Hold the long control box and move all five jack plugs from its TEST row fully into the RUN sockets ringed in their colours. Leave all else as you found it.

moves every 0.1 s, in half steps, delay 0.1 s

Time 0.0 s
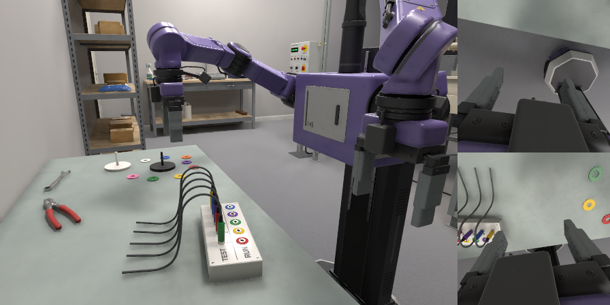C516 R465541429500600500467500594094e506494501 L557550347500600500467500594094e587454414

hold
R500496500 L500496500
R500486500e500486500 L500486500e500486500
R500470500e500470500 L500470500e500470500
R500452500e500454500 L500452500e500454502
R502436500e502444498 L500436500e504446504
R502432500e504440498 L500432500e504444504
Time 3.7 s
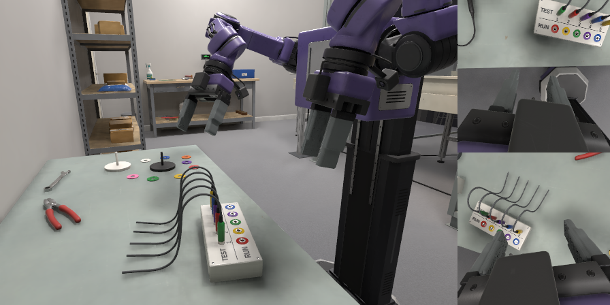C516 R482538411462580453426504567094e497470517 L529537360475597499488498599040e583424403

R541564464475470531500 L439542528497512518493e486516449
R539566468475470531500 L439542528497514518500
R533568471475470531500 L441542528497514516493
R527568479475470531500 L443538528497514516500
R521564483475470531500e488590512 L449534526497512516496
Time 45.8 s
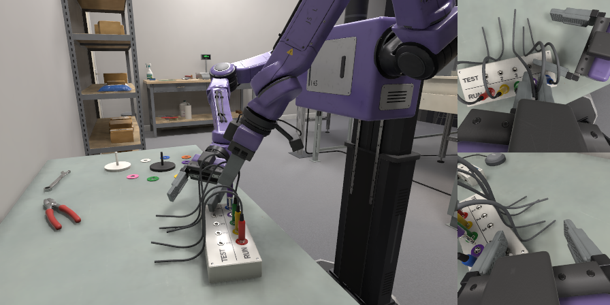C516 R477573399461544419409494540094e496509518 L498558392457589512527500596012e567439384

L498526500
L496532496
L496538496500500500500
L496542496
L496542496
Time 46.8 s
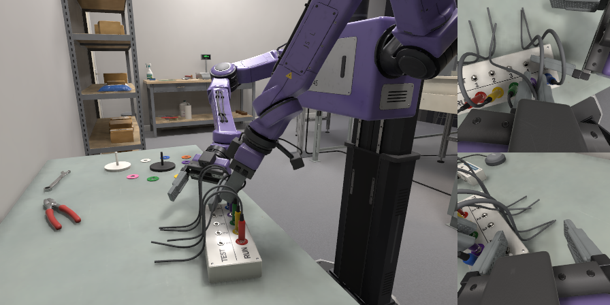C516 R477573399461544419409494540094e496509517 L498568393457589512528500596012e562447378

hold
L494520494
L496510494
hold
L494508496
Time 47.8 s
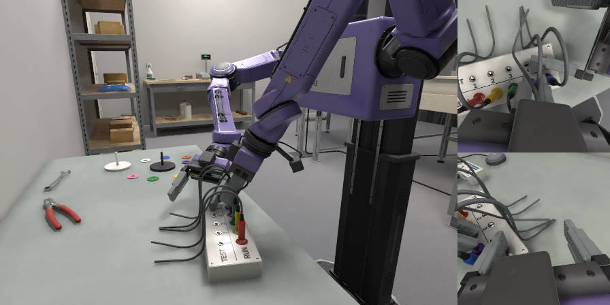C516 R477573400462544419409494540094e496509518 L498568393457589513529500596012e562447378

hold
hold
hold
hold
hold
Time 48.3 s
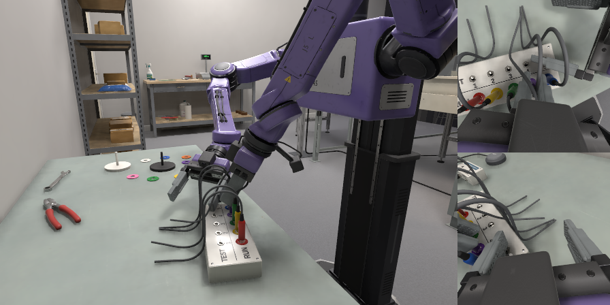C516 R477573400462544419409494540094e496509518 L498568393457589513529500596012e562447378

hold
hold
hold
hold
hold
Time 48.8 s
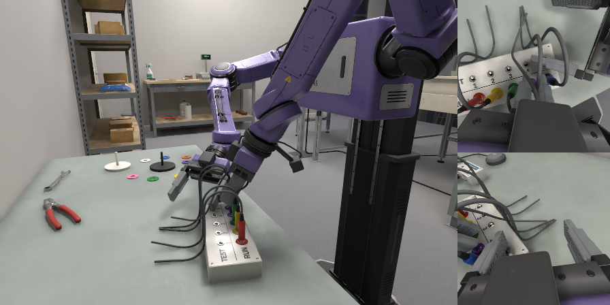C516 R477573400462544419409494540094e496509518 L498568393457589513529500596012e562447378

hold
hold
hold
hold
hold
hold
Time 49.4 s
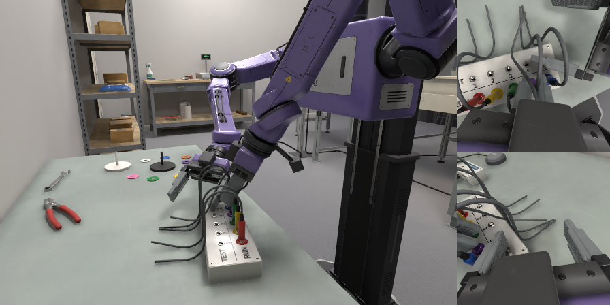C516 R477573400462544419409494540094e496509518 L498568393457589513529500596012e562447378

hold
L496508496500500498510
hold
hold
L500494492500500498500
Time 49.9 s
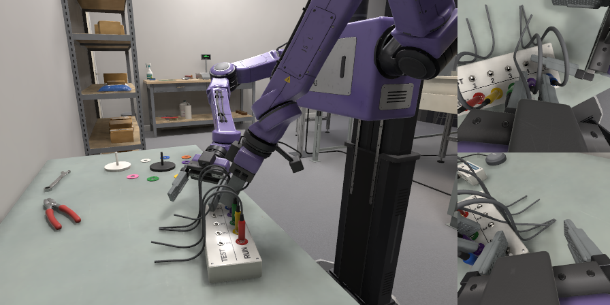C516 R477573400462544419408494540094e496509518 L498569393457590512529500596022e562447378

L510474490500500496500
L520448489
L533426487500500496500
R494514502 L545410484
R494484502 L553408480e580422553
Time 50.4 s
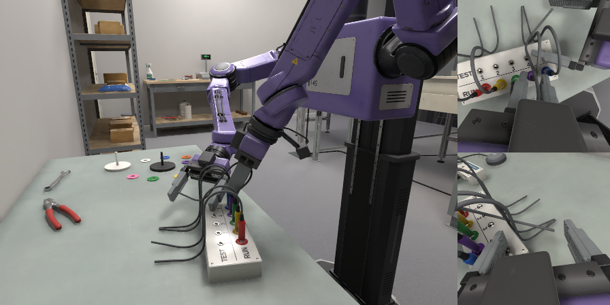C516 R477573400462544419409494540094e496509518 L504556391459590512529500596022e570438383

R503464518 L561416478e586430547
R516450541 L569422479
R531440569 L571434483
R539440588 L563450486
R533444585e491450582 L542470492
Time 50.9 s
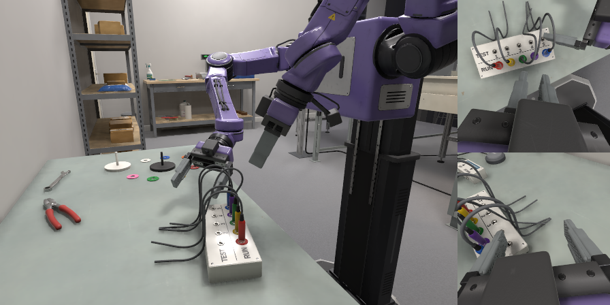C516 R480564408460547421409490540094e493498524 L516543387459590512529500596022e587426391

R521454573e497462576 Le524490509
R512470551
R505480528
hold
hold
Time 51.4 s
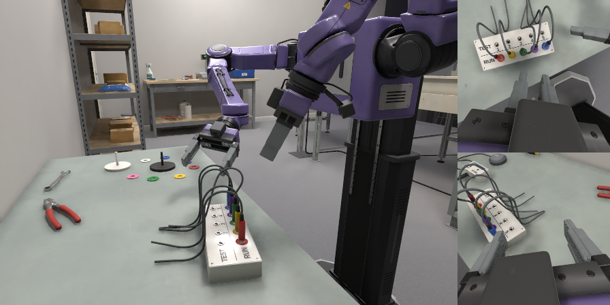C516 R483558418460547421409489540094e493492534 L518541387459591512529500596022e590425392

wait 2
L500500500
hold
L502498500
L504496502
L506496502
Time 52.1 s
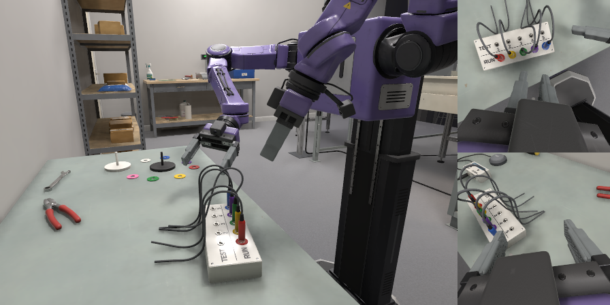C516 R483558418460547421409489540094e493492534 L518541387459591512529500596022e590424392

hold
hold
hold
hold
hold
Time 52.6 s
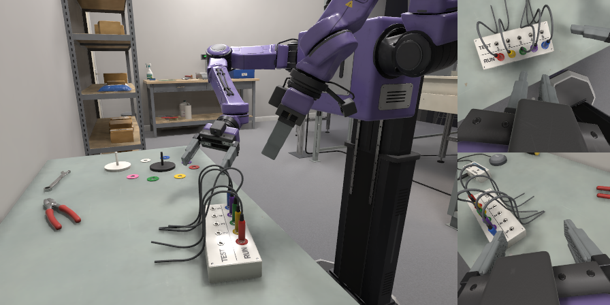C516 R483558418460547421409489540094e493492534 L519541387459591512529500596022e591424393

hold
hold
hold
hold
hold
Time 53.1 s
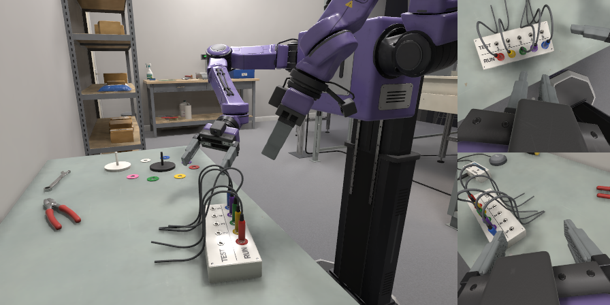C516 R483558418460547421409489540094e493492534 L519541387459591512529500596022e591424393

done
